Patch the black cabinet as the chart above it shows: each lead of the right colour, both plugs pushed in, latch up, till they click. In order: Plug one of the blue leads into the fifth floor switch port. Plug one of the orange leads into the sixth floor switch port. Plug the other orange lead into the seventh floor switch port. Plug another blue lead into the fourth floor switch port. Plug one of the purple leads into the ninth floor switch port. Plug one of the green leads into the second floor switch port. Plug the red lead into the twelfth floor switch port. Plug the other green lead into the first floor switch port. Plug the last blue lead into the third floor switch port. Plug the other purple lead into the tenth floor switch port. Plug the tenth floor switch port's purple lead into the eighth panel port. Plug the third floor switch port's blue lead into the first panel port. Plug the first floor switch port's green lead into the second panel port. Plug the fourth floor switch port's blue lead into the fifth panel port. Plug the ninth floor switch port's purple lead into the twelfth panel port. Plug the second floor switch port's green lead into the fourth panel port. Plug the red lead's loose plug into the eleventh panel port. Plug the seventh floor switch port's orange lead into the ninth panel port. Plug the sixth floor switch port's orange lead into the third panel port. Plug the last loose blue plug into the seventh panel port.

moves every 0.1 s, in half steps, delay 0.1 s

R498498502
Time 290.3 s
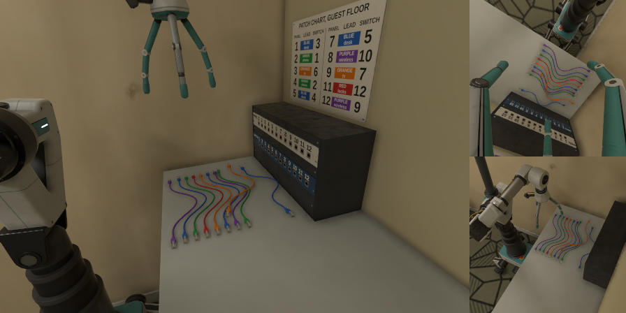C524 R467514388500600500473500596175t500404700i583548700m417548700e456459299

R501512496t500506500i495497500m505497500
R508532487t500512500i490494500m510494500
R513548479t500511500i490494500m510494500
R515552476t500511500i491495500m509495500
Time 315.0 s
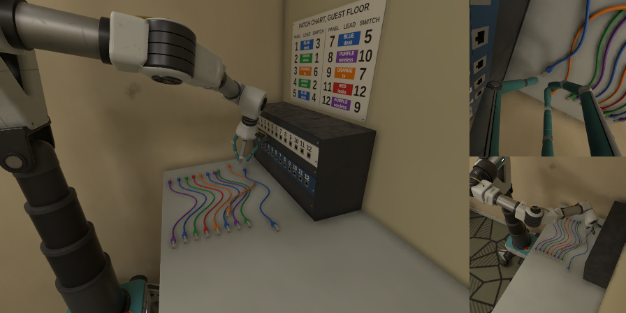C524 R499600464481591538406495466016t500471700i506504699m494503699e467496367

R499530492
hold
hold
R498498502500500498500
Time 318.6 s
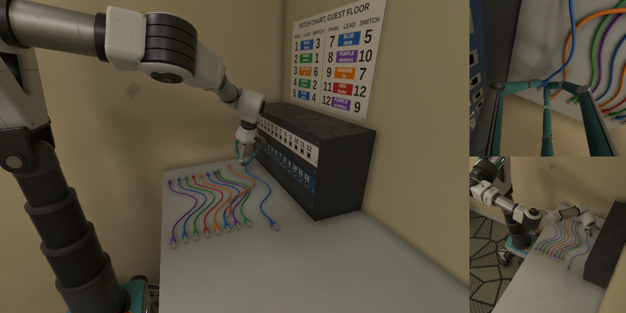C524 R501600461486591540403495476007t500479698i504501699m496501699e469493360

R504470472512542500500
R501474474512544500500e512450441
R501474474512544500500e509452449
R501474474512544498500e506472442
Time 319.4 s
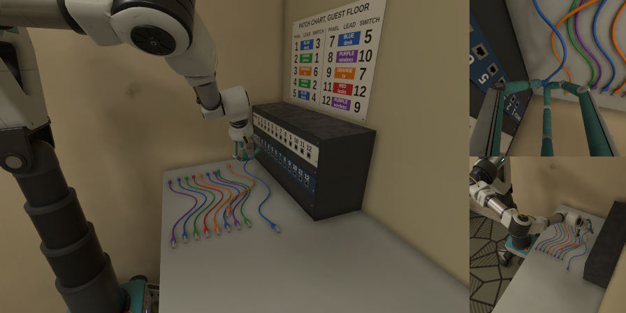C524 R504590453510585552403497525007t500479698i504501699m496501699e473483338

R508472483513544494500
R510474483511544493500t500509498i486493494m515493494
R512472485511544491500t500508498m514494494
R512474485509544491500
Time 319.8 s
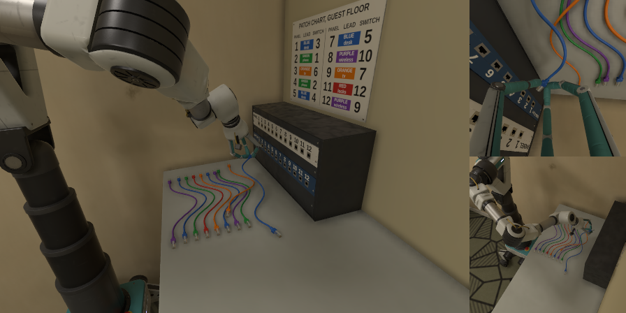C524 R507585449529580553414497551007t500479698i504501699m496501699e470496326

R516476486509546489500
R517480490509544489500
R529496496507538491500
R538512503505530493500
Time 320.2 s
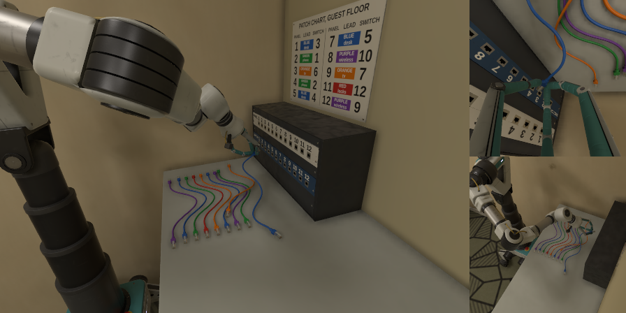C524 R512581446546575547430498571007t500479698i504501699m496501699e467505325

R541526507503520494500
R537532509
R523522507
hold
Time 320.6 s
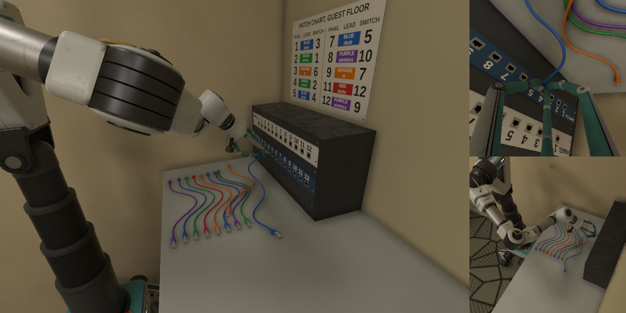C524 R519586447553573543438499579007t500479698i504501699m496501699e466510329

hold
hold
hold
R503498504501504504500
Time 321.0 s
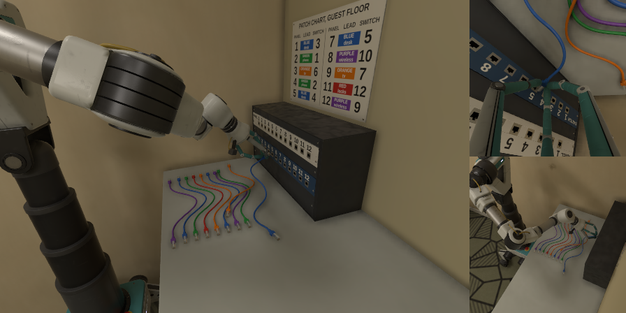C524 R520587447554573543439499579007t500479698i504501699m496501699e466510330

R509498507505508509500e503492506
R511498508505508509500
R510500503
R506504497
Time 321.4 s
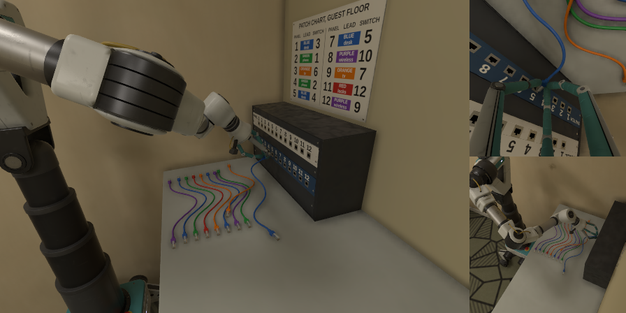C524 R521587448552574543441495581007t500479698i504501699m496501699e466509331

R505506495
R503506494
R500502498
Ri486493494
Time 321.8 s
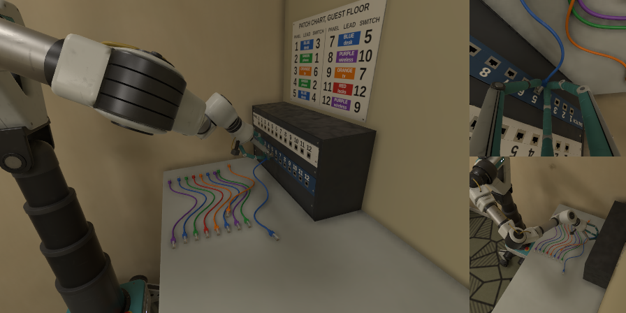C524 R523588447552574543442494581007t500479698i504501699m496501699e466509331

hold
hold
hold
R501494504497506510500
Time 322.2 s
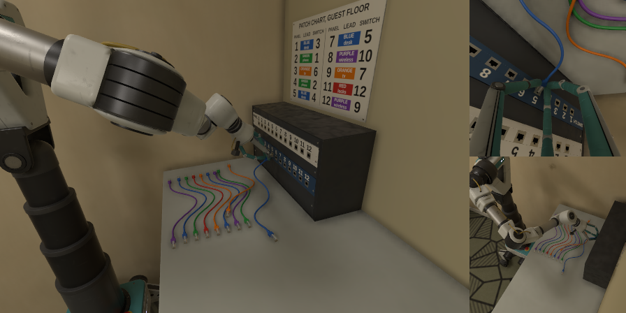C524 R523588447552574542442494581007t500479698i505501699m496501699e466509331

R503492506491512519500
R505488511488516527500
R505488511488516531500
R503488510490518527500t500509498i484492493m515492494
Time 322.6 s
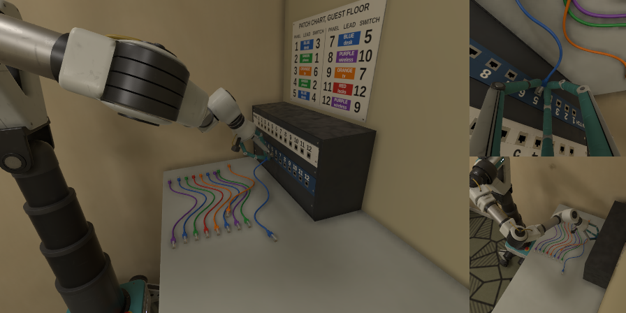C524 R523588447547580537447492584007t500479698i505501700m497501699e468506335

R503488510493520521500t500511497i482491492m516491492
R502488512498524514500t500512496i480490490m518490491
R504486513501524508500
R504488513500520502500
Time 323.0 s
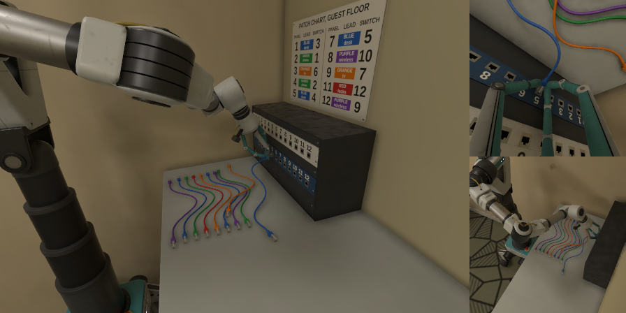C524 R523586448540587528460489591006t500479698i506501700m498501699e469502343

R505492511498512500500t500512497
R503494510499508496500
R505494507501506494500i480491491
R505494505501506494500
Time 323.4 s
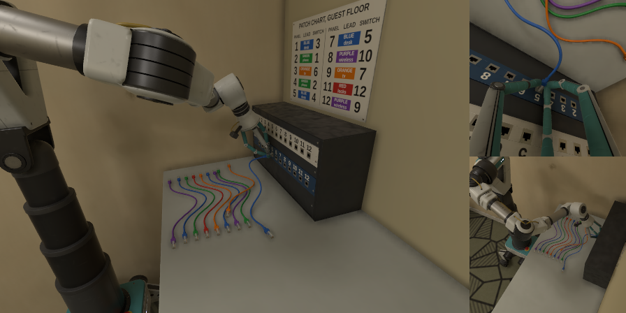C524 R524585449541588524467489594007t500479698i505500699m498500699e469502346

R505494505501506494500
hold
R503496504501502496500
hold
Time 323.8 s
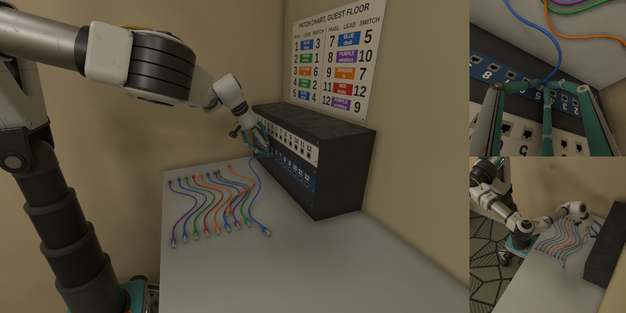C524 R525585450544587523470490595007t500479698i505500699m498500699e469503346

hold
hold
Rt500494500i500503500m497503501
hold
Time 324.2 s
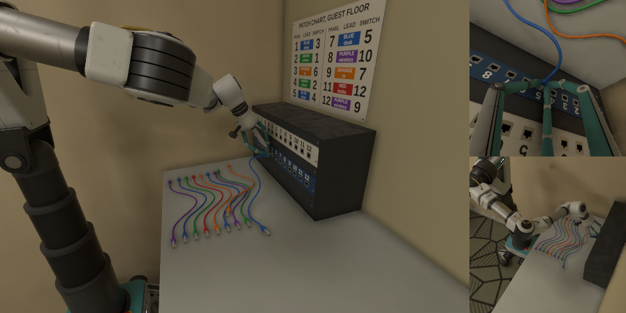C524 R525585450545586523470490595007t500479698i505500699m498500699e469503346

Rt500495500
Rm497503500
Rt500501500m496504500
Rm495504501
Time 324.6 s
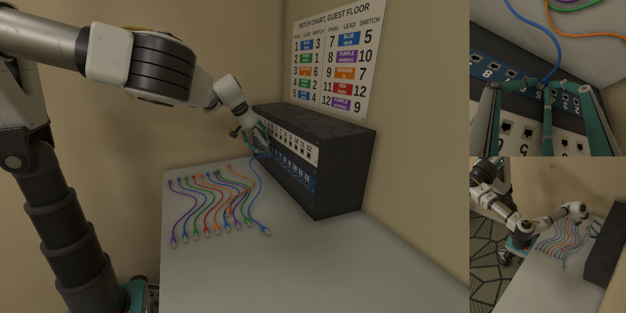C524 R525585450545586524470490595014t500473698i507503700m496502699e469503346

Rm494504502
Rm493503502
Rm493502503
Rm493501502
Rm493500502
Rm494499501
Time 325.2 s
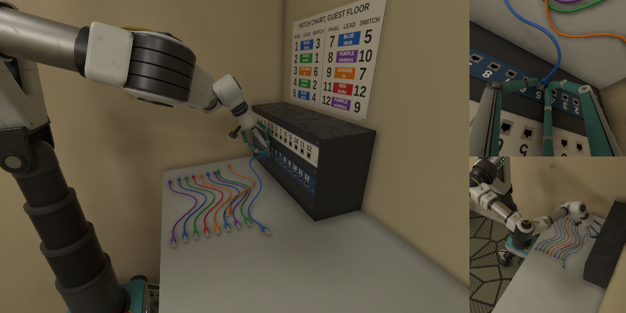C524 R525585450545586524470490595014t500474698i506504700m494503700e469503346

Rm494499501
Rm495498501
R496498499496496501500t500502501i496498500m504498500
R488500496489490505500e505482507
R479502493483484506500t500503501e507474509
R471504490479478507500t500504500
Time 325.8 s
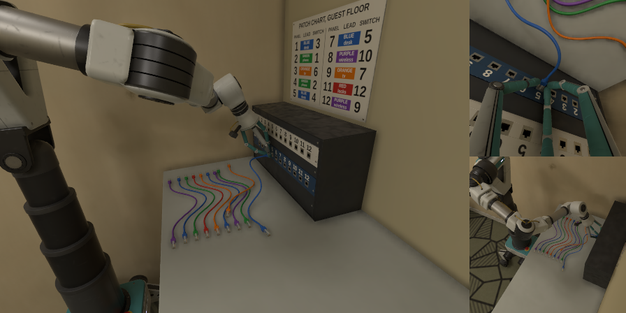C524 R524585449543587522467492594011t500476699i505502700m495502701e469502346

R471502490481480508500t500505500
Rt500506498i490495495m512494495
R490500497t500521492i471484484m530484483
Rt500533485i455476470m544476469
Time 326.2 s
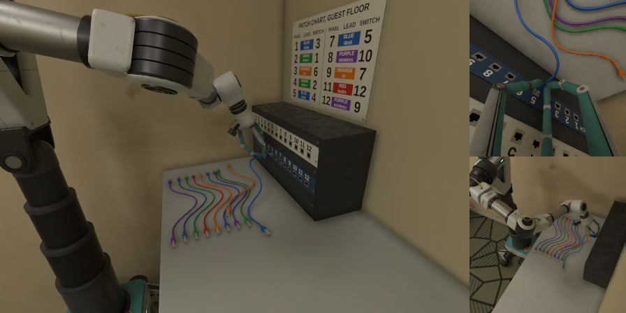C524 R520586447538591518457500590003t500484698i504499699m496499699e470498348

Rt500536483i451475466m550475464
R496498499t500535484m549475465
Rt500530487i456479472m544478471
R498498500t500525490i462482478m539481477
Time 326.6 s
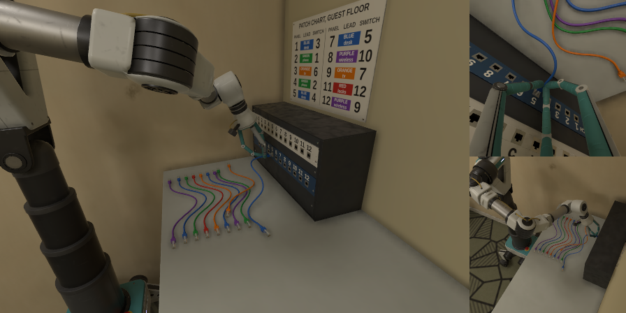C524 R520586447538591518458500591003t500484697i504498698m497498699e470498348

Rt500520493i467486483m533485482
Rt500515496i473489488m527488487
R500498502i474489488
R501496504t500516494i472489486m528487485
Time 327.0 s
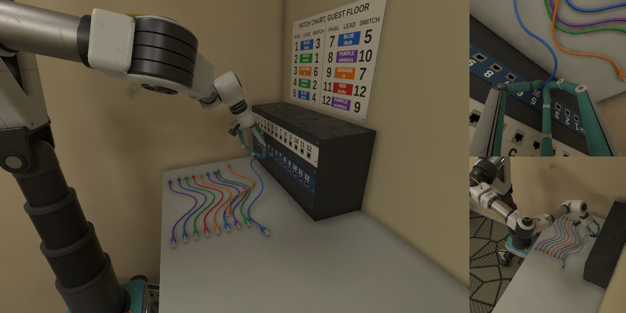C524 R520586447538591518457500591003t500484698i504498699m497499700e470498348

R505496505t500517494i471488485m530486484
R509496505t500518493i469487484m531485483
R513496506t500519493i468486483m532485482
R517494506t500521492i467485482m533484481
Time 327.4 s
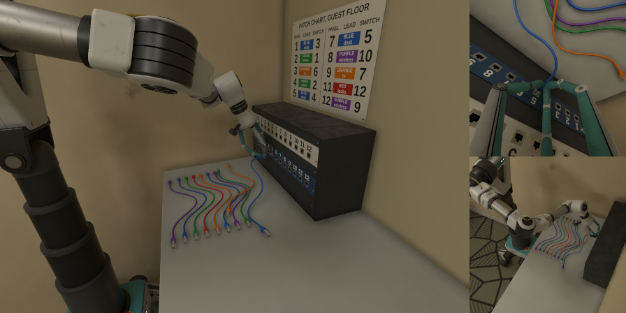C524 R521586447537591518458500591003t500484698i504498699m497499699e470498349

R519494507i466485481m534483480
R523494507t500522491i464484480m535482479
R525494507t500523491i463483479m536482478
R525494507t500524490i462483478m537481477
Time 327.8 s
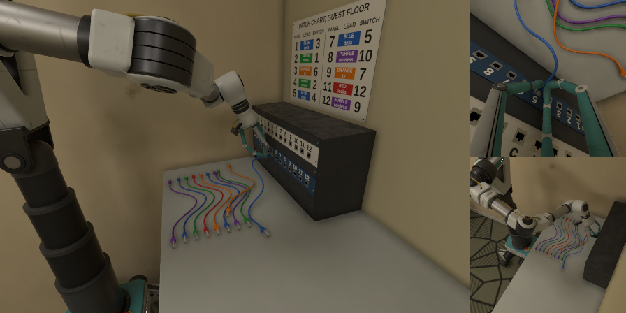C524 R522586448537591518458500591002t500485697i504498699m498499699e470498350

R522494505i461482478m538480477
Rt500523491m537480477
R516498504t500516495i465486483m530484483
R508498501t500511497i471489487m523488487
R502500500t500505499i478493491m516492492
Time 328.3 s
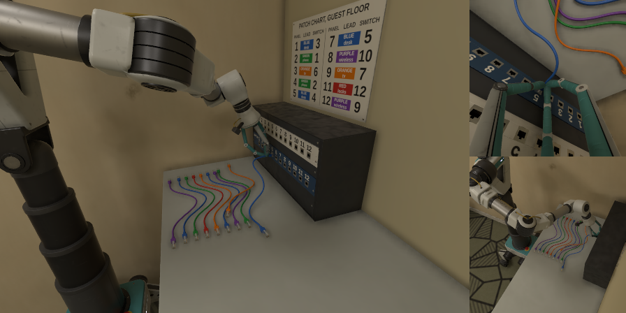C524 R523586448537591518458500591001t500487696i507498700m500499699e470498351

R496502497t500502500i480495492m512494494
R492502497t500503500i479494492m514493493
R490502497t500499501i485497495m509496496
hold
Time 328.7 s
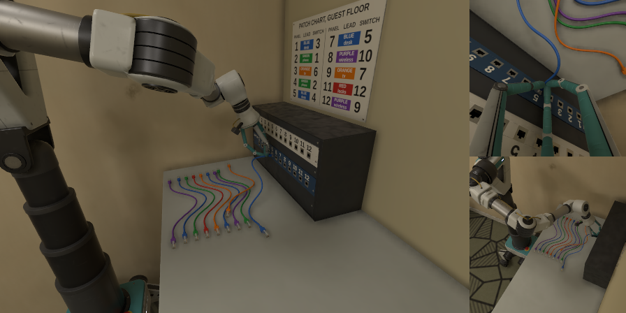C524 R522585448538591518458500591002t500486697i507499700m499499699e470498349

hold
hold
hold
Rt500486500i499504499m497504500
Rt500487500
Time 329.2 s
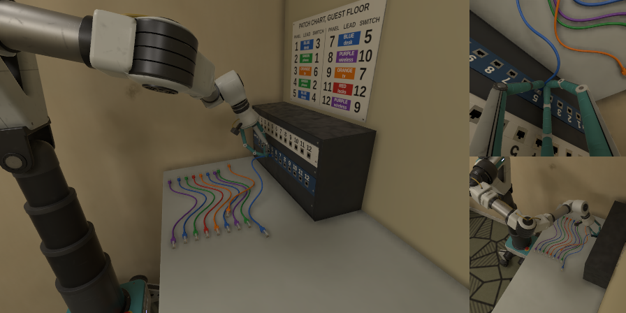C524 R522586448538591518457500591003t500485697i506499700m498499700e470498349

Rt500485500
Rt500496501
Rt500501502
hold
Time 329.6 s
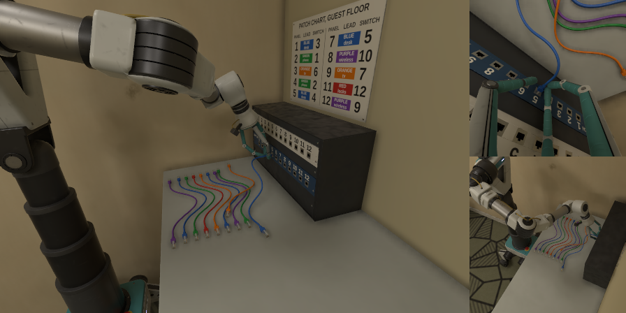C524 R522586448538591518457500591017t500468698i506503700m494503700e470498349

hold
hold
hold
R484480500
R470464498500498500500
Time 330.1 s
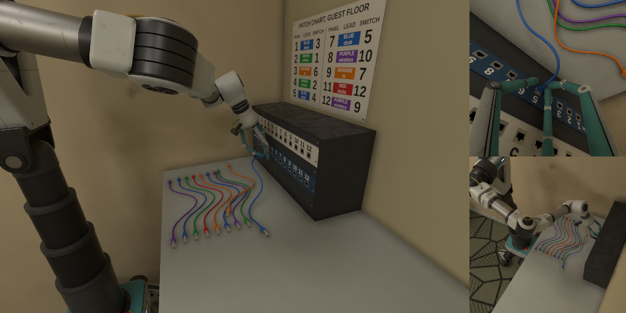C524 R521586448538591518457500590015t500472699i506503700m494503700e470498349

R455450502500490500500
R448452509500482500500
R449468520500470500500e506476485
R454486526500462500500
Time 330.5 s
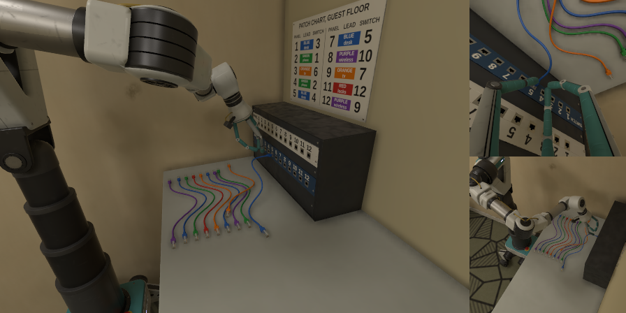C524 R514578449536591522449500586015t500472699i506503700m494503700e471494345

R462498531500456502500
R463502536500454502500
R463504536502454502500
R463506536502454502500
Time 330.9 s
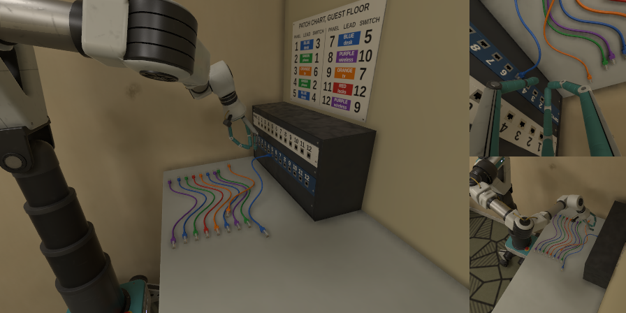C524 R508578454530591529431499573015t500472699i506503700m494503700e471493344

R463510534502454502500
R465512536500454502500
R467516536500454502500
R467516538500454502500
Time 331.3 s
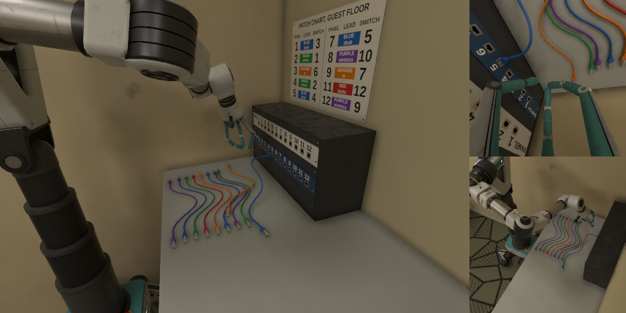C524 R501581461518591537412498548015t500472699i506503700m494503700e471492347

R465518536502454502500
R465520536502454500500e498498528
R465520536500454500500e496502532
R467520538500454500500e495502540
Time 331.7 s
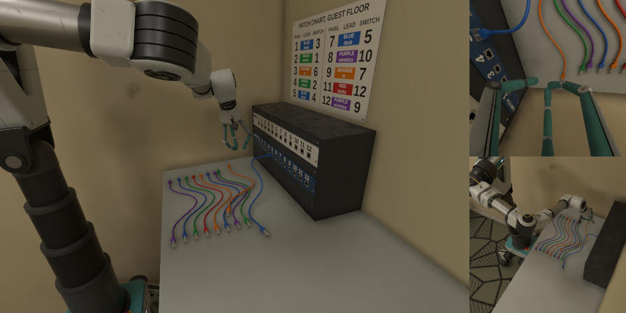C524 R495584466508591541404497526015t500472699i506503700m494503700e471493350

R465520538500456502500
R465520538500456502500
R465520538500454502500
R465520540498454502500
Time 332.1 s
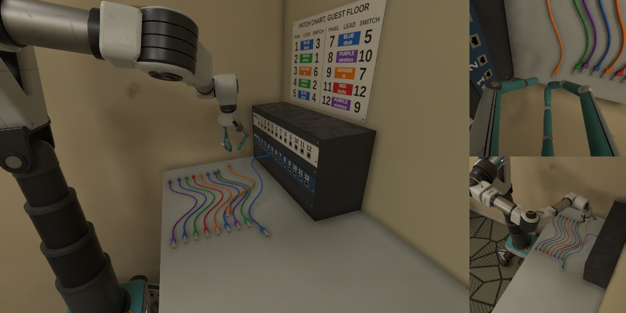C524 R488588473495591541400496496015t500472699i506503700m494503700e469494359

R467520540498454502500
R469518538498456500500
R472516533500462500500
R477512525500472500500
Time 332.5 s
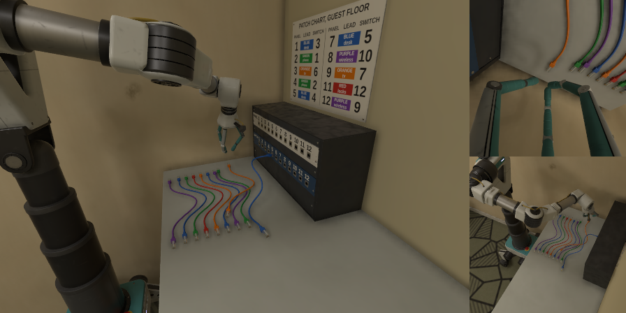C524 R482592479484591537404495471015t500472699i506503700m494503700e466498369

R484506514500482500500
hold
hold
hold
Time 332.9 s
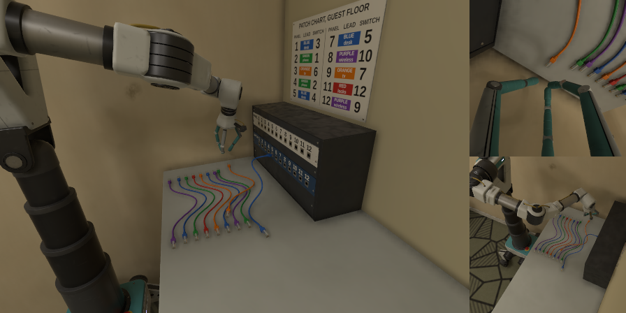C524 R480593481481591536407495463015t500472699i506503700m494503700e464499372

hold
R501512490
R507526479500502500500e501510490
R510542469
R510548467
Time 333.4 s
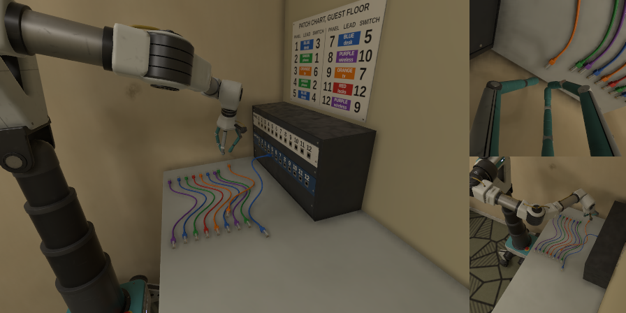C524 R481596479481591536407495464015t500472699i506503700m494503700e465500370

R507550475
R504542484
R501528492
hold
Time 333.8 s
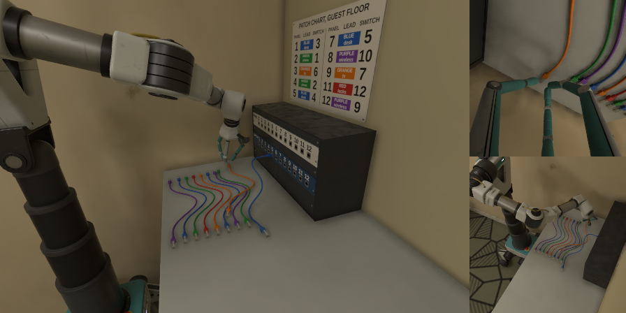C524 R483604475481591536407495464015t500472699i506503700m494503700e464505369

hold
hold
R496498501
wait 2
R498504502500502500500
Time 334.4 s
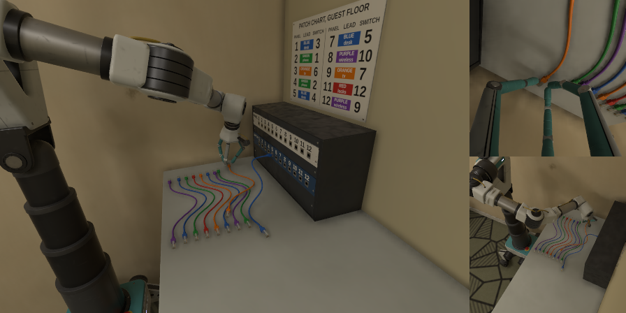C524 R483605475481591536407495464015t500472699i506503700m494503700e464505369

R498512502
R496518501
R496516501
R498510502
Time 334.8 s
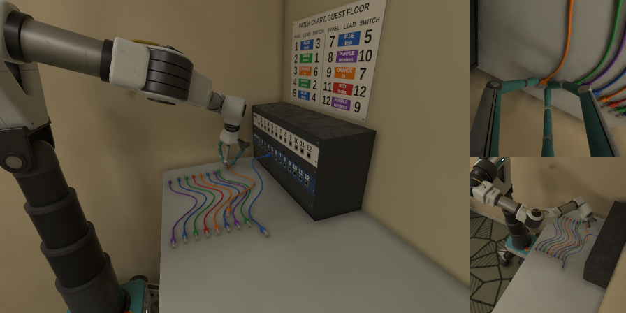C524 R483607475481591536406494465015t500472699i506503700m494503700e463507369

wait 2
Rt500499500
Rt500498501i501501500
hold
Rt500504500i497498500m504498499
Rt500505500
Rt500505500
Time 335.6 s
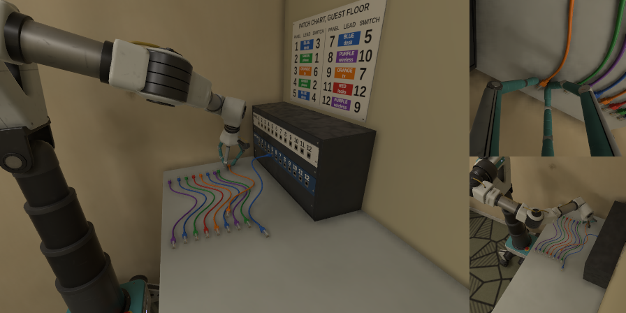C524 R483608475481591537406495465013t500473699i505503700m495503700e463507370

Rt500505500
Rt500505500
Rt500502499i496498498m505498498
Rt500507497i489494495m512494495
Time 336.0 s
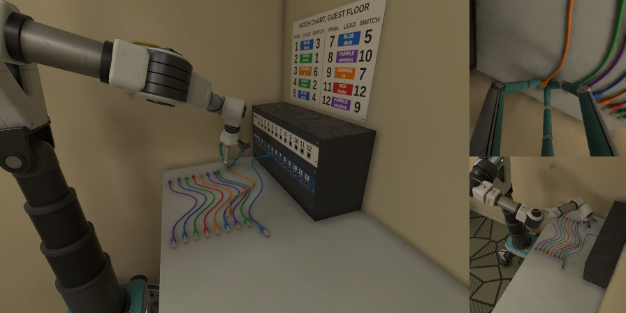C524 R483608475481591537406495465010t500478700i505502700m495502700e462507370

Rt500512496i483490492m518491492
Ri484491493
Rt500508498i487493494m514494494
hold
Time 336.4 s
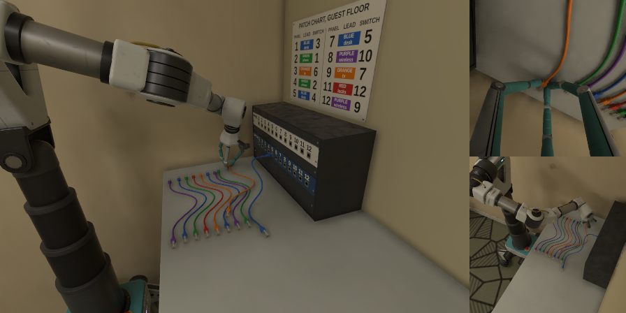C524 R483608475481591536406495465007t500479698i504502699m496501699e462507370

hold
R496494499
R496484499500502500500
R492466499502508502500e514478484
R486446498503514504500
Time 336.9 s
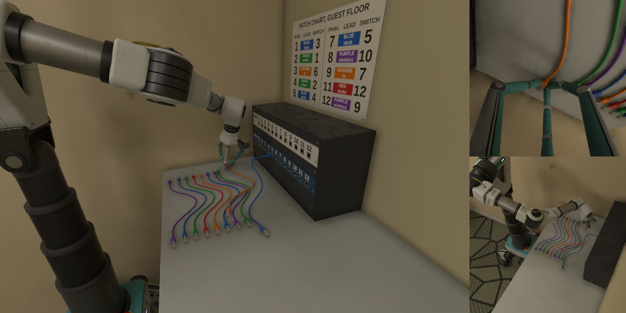C524 R482607475481591537406494466007t500479698i504502699m496501699e463507369

R468430482507512507500
R448422465511506506500
R436416449516500504500
R431412441518498504500
